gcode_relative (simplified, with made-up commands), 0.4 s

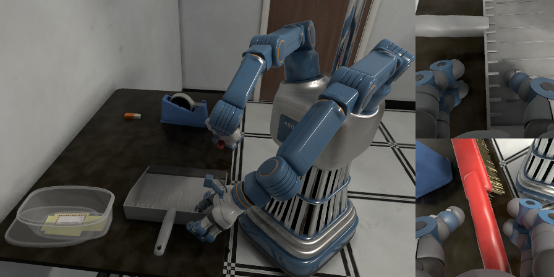R 518 -56 825, -44 -56 -70, -38 83 -42, 47, tips 0 -35 116, 15 34 118, -15 34 118. L 766 160 800, 54 -53 -66, -70 -71 0, 42, tips 0 33 116, 15 -32 117, -15 -32 117. Camera 1044 544 1359, -50 -65 -57, -79 61 0

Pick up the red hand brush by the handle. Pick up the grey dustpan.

T1 G91 G1 X0.5 Y0.0 Z0.3 A0.0 B0.0 C0.0 S31.3
T1 M100 (thumb) 0.0 5.5 -0.1
T1 M100 (index) 0.0 -6.5 -0.1
T1 M100 (middle) 0.0 -6.5 -0.2
T2 G91 G1 X0.0 Y0.0 Z0.0 A0.0 B0.0 C0.0 S25.4
T2 M100 (thumb) 0.0 -6.2 0.0
T2 M100 (index) 0.0 5.8 -0.1
T2 M100 (middle) 0.0 5.8 -0.1
